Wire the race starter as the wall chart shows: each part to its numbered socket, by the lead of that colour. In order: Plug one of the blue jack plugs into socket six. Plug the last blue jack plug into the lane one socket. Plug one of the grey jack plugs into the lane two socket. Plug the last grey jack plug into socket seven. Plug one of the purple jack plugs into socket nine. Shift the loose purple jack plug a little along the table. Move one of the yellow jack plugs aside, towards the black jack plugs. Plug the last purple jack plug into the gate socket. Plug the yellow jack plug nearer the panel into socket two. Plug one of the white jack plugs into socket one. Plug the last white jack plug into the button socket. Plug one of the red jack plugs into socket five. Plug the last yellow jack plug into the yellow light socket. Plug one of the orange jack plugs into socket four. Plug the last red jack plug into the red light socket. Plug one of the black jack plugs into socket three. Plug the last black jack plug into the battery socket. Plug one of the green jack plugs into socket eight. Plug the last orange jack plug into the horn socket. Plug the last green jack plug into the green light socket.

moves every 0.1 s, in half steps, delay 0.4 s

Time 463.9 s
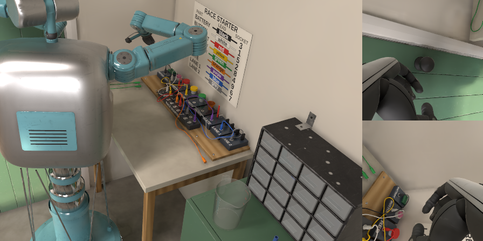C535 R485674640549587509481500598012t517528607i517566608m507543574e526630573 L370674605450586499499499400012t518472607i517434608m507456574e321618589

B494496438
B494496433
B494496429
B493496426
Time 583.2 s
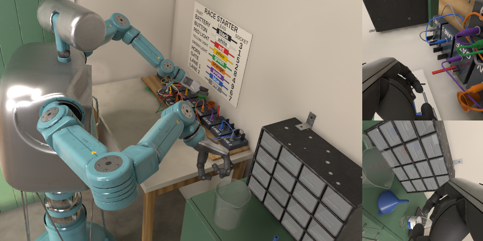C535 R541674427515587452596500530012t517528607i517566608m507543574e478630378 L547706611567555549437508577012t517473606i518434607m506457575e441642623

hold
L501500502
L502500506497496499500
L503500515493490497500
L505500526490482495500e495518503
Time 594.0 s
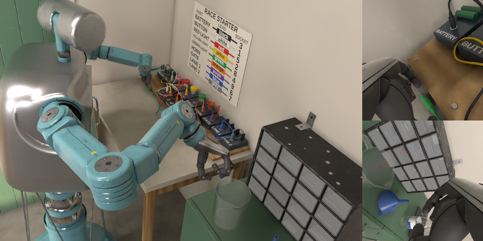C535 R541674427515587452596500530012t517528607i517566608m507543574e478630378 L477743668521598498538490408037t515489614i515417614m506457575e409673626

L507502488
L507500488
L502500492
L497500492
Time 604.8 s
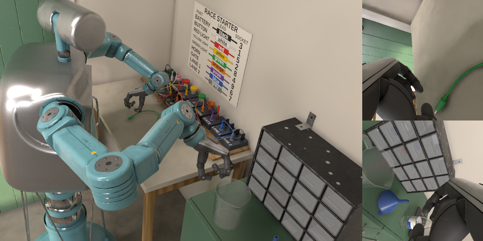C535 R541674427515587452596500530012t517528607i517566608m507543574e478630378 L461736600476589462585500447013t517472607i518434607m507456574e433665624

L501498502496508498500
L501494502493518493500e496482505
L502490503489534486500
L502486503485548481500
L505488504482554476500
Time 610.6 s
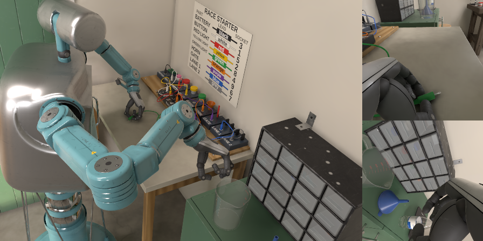C535 R541674427515587452596500530012t517528607i517566608m507543574e478630378 L461748598467580450416500554003t518467607i518442608m507456574e410660629

Lt501491496i501507496
Lm500500497
Lt501491497i502509496m500500497
Lm500500497
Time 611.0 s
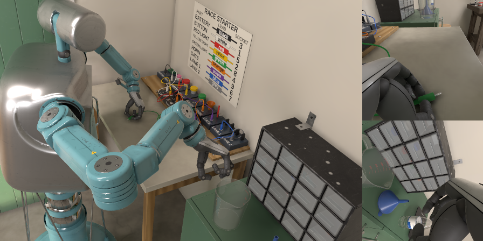C535 R541674427515587452596500530012t517528607i517566608m507543574e478630378 L461748598467580450416500554002t518467606i519444607m507456573e410660629

Lt501491496m500500497
Li501509495m500500497
hold
Lm500500497
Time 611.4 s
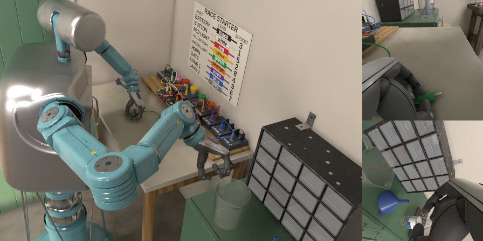C535 R541674427515587452596500530012t517528607i517566608m507543574e478630378 L461748598467580450416500554000t518465606i519444608m507456569e410660629

L500496500
L500486500
L506470501m500499498
L512454504
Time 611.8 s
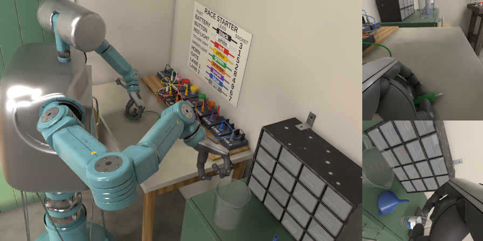C535 R541674427515587452596500530012t517528607i517566608m507543574e478630378 L461748598467580450416500554000t518465606i520444608m507456566e410660629

L525438510507504496500
L540422514518508488500
L558416520531512478500
L573416524538514470500
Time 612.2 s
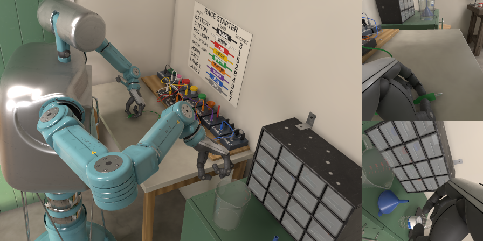C535 R541674427515587452596500530012t517528607i517566608m507543574e478630378 L462743598467580450416500554001t518465606i519444608m507455563e409658630

L580420527542516466500
L583428529543516460500
L587438531543518456500
L587448531541518457500
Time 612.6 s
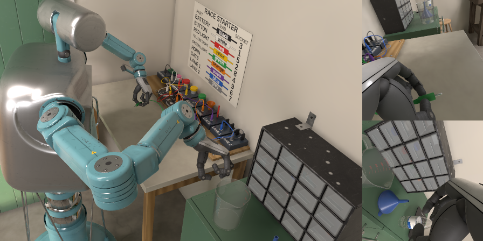C535 R541674427515587452596500530012t517528607i517566608m507543574e478630378 L472727602475591466420500560001t518465606i519444608m507455562e405651631

L587458531539518453500
L586464533538518452500
L583474532535518451500
L584482534531520449500
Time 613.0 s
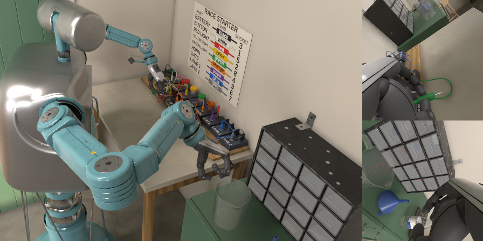C535 R541674427515587452596500530012t517528607i517566608m507543574e478630378 L491713610502600499429502570001t518465606i519444608m507455562e406648631

L582496535530520447500e525510498
L582506535529520445500e533524495
L577520534524518449500e534554490
L566542531519516456500
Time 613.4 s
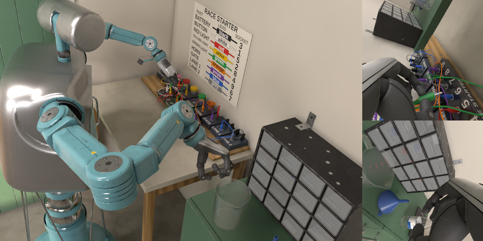C535 R541674427515587452596500530012t517528607i517566608m507543574e478630378 L512705618538590522440505580001t518465606i519444608m507455562e410649631

L556554528515512461500
L540562522510506475500
L523564514t501490495i501510494e527572468
L510548505t501491496i501509495e515550476
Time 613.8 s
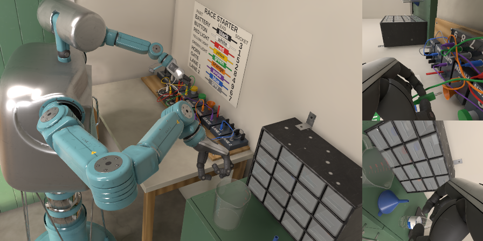C535 R541674427515587452596500530012t517528607i517566608m507543574e478630378 L530707625572564529456509589001t518465606i519444608m507455562e417656630

L501532502t501492497i502508496e505528485
L500514500t500495498i501505497
hold
hold
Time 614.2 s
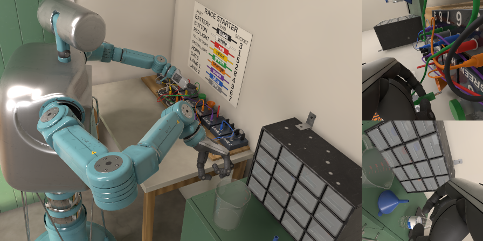C535 R541674427515587452596500530012t517528607i517566608m507543574e478630378 L538718629581551528462510592001t518465606i519444608m507455562e425673623

hold
hold
L498502501
L497506502503498498500
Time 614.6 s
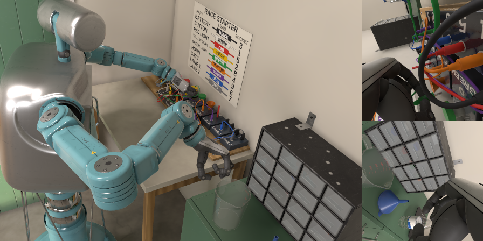C535 R541674427515587452596500530012t517528607i517566608m507543574e478630378 L539721629581550529461510592001t518465607i519444608m507455562e426677621

L495512503506496498500
L494518506508496497500
L495524508508494497500e492524488
L497526509506494498500e496528486
L497524509505496497500
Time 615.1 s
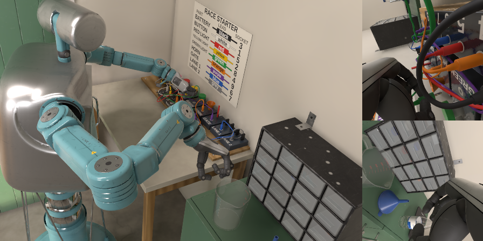C535 R541674427515587452596500530012t517528607i517566608m507543574e478630378 L538722629581550530461509592001t518465606i519444608m507455562e425677621

L501518509
L505512508
L514504510
L517502511e523508487
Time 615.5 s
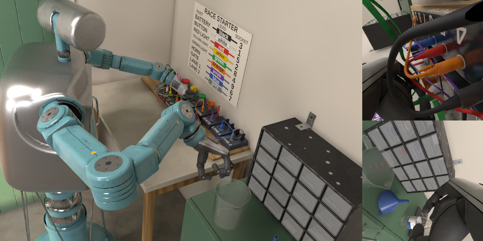C535 R541674427515587452596500530012t517528607i517566608m507543574e478630378 L537726631581547535457505590001t518465606i519444608m507455562e424681619

L518500510e523510485
L515500509e521506489
L512500507e517502494
L509500503e511502495
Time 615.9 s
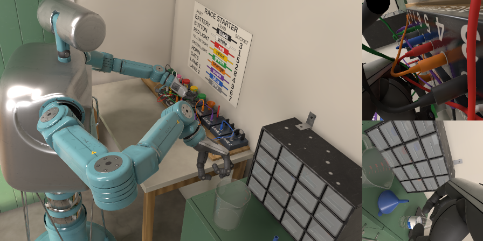C535 R541674427515587452596500530012t517528607i517566608m507543574e478630378 L538729633581545536457505590001t518465606i519444608m507455562e426684617

L503500498e503500498
L498500494e496500501
L495498492e489500505
L494500487e484502505
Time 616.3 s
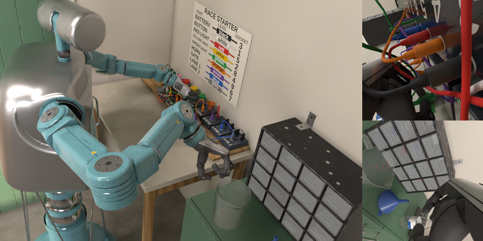C535 R541674427515587452596500530012t517528607i517566608m507543574e478630378 L542729635581545536457505590001t518465606i519444608m507455562e431686615

L493500485e484500505
L494498483e486500504
L494498487e489500502
L497500492e494500502
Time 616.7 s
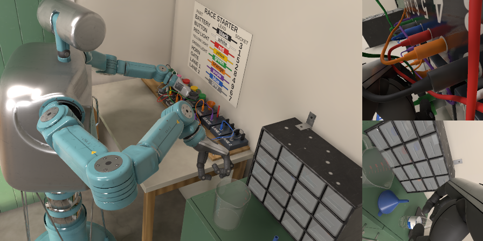C535 R541674427515587452596500530012t517528607i517566608m507543574e478630378 L542729634581545537457505590001t518465606i519444608m507455562e430686615

L499500498e497500502
Le498500501
hold
hold
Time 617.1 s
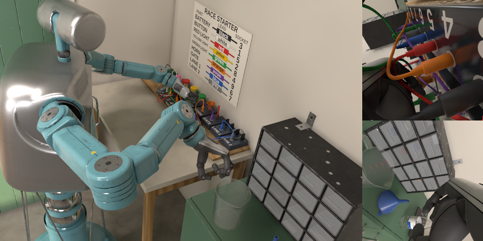C535 R541674427515587452596500530012t517528607i517566608m507543574e478630378 L540728631581546537457505590001t518465606i519444608m507455562e427686616

L502502499499506503500
L502504499501512504500
L500506500499512503500
L500506500500510500500
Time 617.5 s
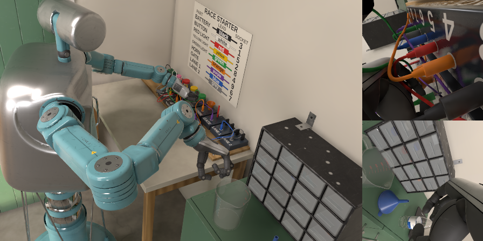C535 R541674427515587452596500530012t517528607i517566608m507543574e478630378 L540728631581545537457505590001t518465606i519444608m507455562e427686616

L500504500
L500504500
hold
hold
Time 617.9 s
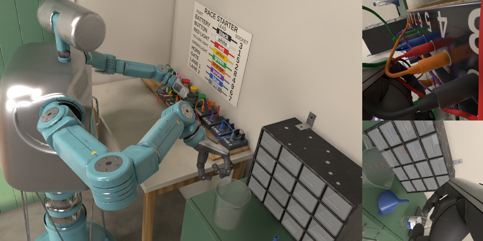C535 R541674427515587452596500530012t517528607i517566608m507543574e478630378 L540729630583547530463504593001t518465606i519444608m507455562e429685615

L500502500
hold
Li501506497
L500504500500496500500t501493497i502508496
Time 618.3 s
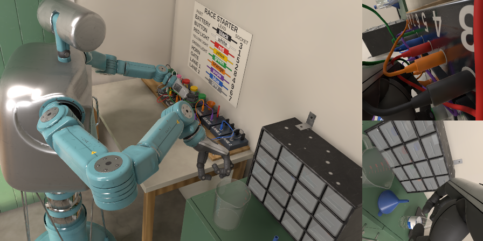C535 R541674427515587452596500530012t517528607i517566608m507543574e478630378 L540730630583547529465504594001t517465606i519444608m507455562e430686615

L500504500500492500500t501491496i502509495
L499506498500488500500t501490495i502510494
L499508498500486500500t501489494i501511493
L500510500502486499500t502488493i502512492
L500510500502486499500t502487493i502513492
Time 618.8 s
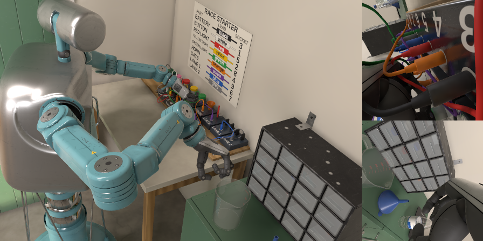C535 R541674427515587452596500530012t517528607i517566608m507543574e478630378 L540730630583547530464504593001t517465606i519444608m507455562e430686615

L499508498500488500500
L498508497500490500500i503513492
hold
L499508498
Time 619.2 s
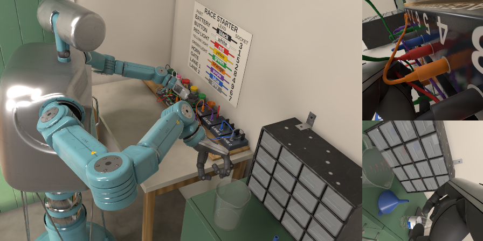C535 R541674427515587452596500530012t517528607i517566608m507543574e478630378 L540731631580547538455504589001t517465606i519444609m507455562e428686615

hold
hold
L499514498500502500500t502485492i503515490
L498520497500504500500t503484491
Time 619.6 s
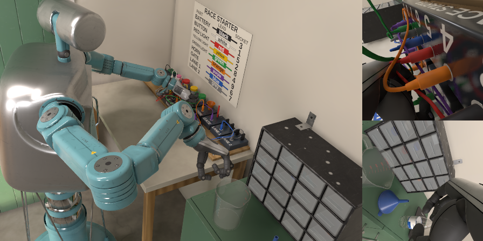C535 R541674427515587452596500530012t517528607i517566608m507543574e478630378 L540731631577547543449504586001t517465606i518444609m507455562e426686616

L498522497500504500500i504516489
L496524498
L496526498
L496530498
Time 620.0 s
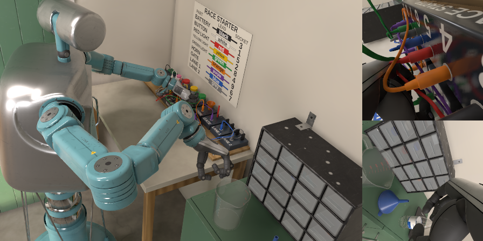C535 R541674427515587452596500530012t517528607i517566608m507543574e478630378 L540731631577547543450504586001t517465606i519444609m507455562e426686616

L495532496
L495532496
L495530496
L495526496
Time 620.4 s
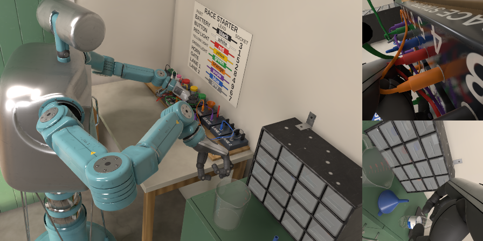C535 R541674427515587452596500530012t517528607i517566608m507543574e478630378 L540732630578547542451504587000t515465606i518444609m507455562e427687615

L496514498
L497504499
L499502498
hold
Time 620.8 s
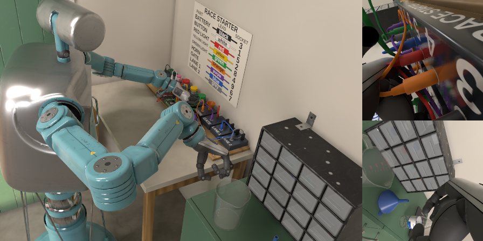C535 R541674427515587452596500530012t517528607i517566608m507543574e478630378 L540734631577547542450504587000t514465606i518444609m507455562e428688614

hold
hold
L499504498
hold
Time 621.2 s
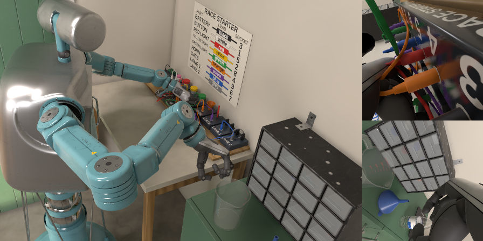C535 R541674427515587452596500530012t517528607i517566608m507543574e478630378 L540734631577548542450504587000t515465606i518444609m507455562e427687615

Lt503489495i502510493m500501503
Lt502498498i500499497m500502507
Lt502505500i499492499m499500508
Lt502506501i499491500m499500508
Lt501507502i499492501m500500505
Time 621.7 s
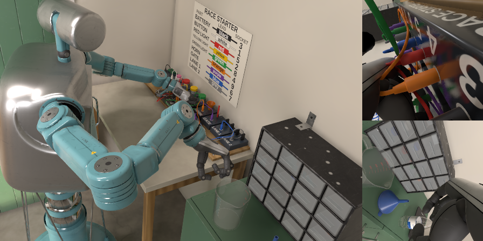C535 R541674427515587452596500530012t517528607i517566608m507543574e478630378 L540733631577548542451504587000t516465606i518444609m507455563e427687615

Lt501505501i500497500
Lt500503500m500500501
L500498500502502499500m500500501
L504484499499502510500
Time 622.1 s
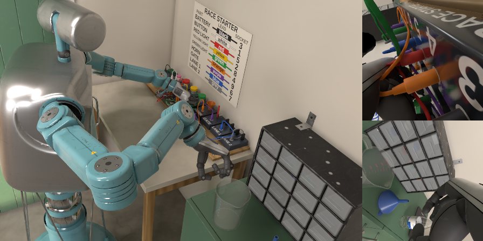C535 R541674427515587452596500530012t517528607i517566608m507543574e478630378 L540734630577548542451504587008t518470606i518436608m506456572e427688614

L506472501499502520500t500499500
L502476503498500516500t500498500
hold
hold
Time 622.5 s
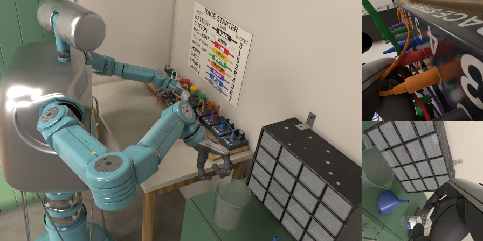C535 R541674427515587452596500530012t517528607i517566608m507543574e478630378 L540733630577549541451503587013t518474607i518435608m506457574e428687615

Lt500497499i500503500
Lt500495499i500505500
Lt500496500
Lt500497500i501505500
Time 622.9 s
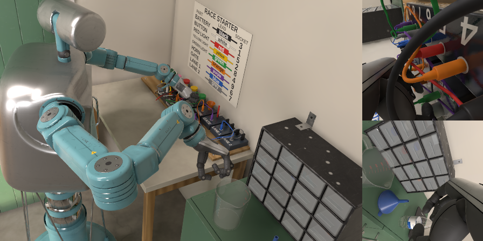C535 R541674427515587452596500530012t517528607i517566608m507543574e478630378 L541730631572556541451499587011t518472607i518435608m506457574e430680619

Li501505500
Li501505500
Lt500503500i500505500
Lt500502500i499500500
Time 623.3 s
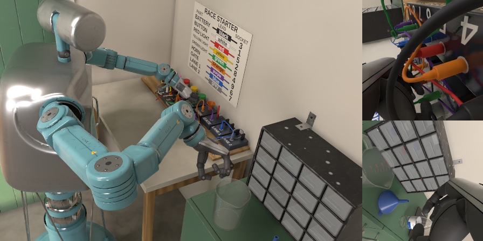C535 R541674427515587452596500530012t517528607i517566608m507543574e478630378 L541730631572556540451500587005t518468606i518439608m506457574e430680619

Lt500495498i500504498m500500499
Lm500500497
Lt501494498i501504498
L499508498m500500497
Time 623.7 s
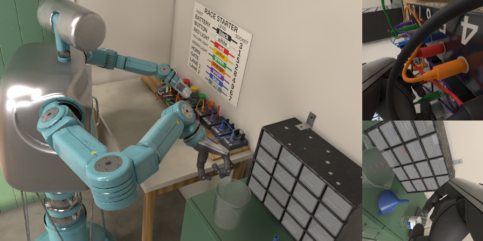C535 R541674427515587452596500530012t517528607i517566608m507543574e478630378 L541730631572556540451500587003t518469606i519445608m506457574e429680619

L497514499t501495498i501505498
L496520498t501494497i501506497m500500498
L496526498m500500498
L498528497
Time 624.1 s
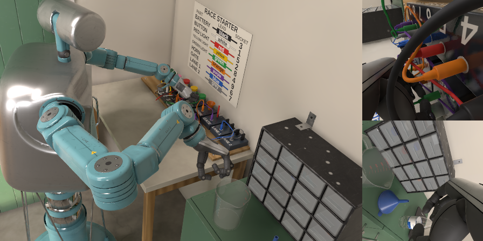C535 R541674427515587452596500530012t517528607i517566608m507543574e478630378 L541730631572556540451500587001t518466606i519445608m506457572e429680619

L498526497t502493497i502508496
L498522497
L499520498t502491496i501509495m500500499
L499516498i501510494m500499498
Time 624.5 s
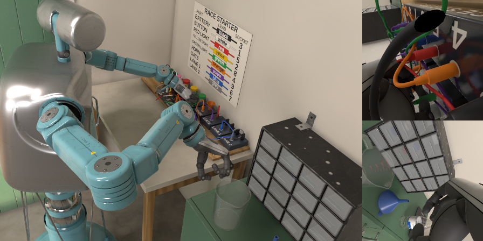C535 R541674427515587452596500530012t517528607i517566608m507543574e478630378 L540732630572556541451500587000t517466606i519444608m507456569e429681618

L499512498
L502500499t502489495i502511494e502490506
L503488501
L504486502t503488494i502512493m500500499
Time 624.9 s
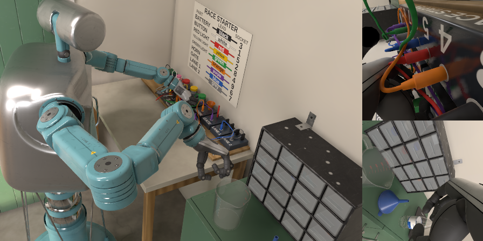C535 R541674427515587452596500530012t517528607i517566608m507543574e478630378 L540734630572556541451500587000t516466606i519444608m507456568e430683617

L503490501t503487493i503513492m500500498
Lt502489494i503511493m500500497
Lt501491496i502508495
hold
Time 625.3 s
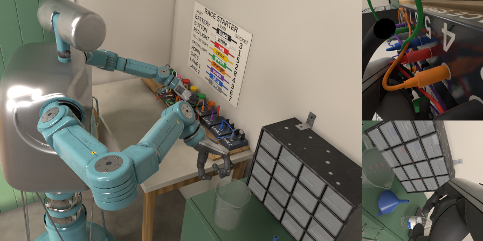C535 R541674428515587452596500530012t517528607i517566608m507543574e478630378 L540733631572557540451500587001t517466606i518444609m507456567e430681618

Lm500499499
hold
Lt501493496i501507495m500500501
Lt500498499i500500497m500501505
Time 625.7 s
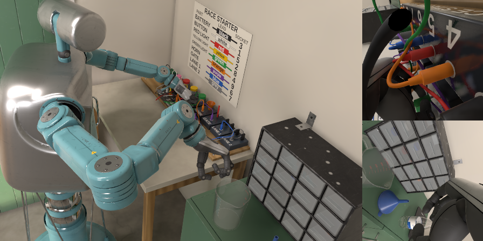C535 R541673427515587452596500530012t517528607i517566608m507543574e478630378 L541733631572556540451500587001t518466607i519445609m507456564e430681618

Lt500503501i499493499m500500507
Lt500505500i499491499m500501508
Lt500506500i498491500m500501507
Lt500503500i499496500
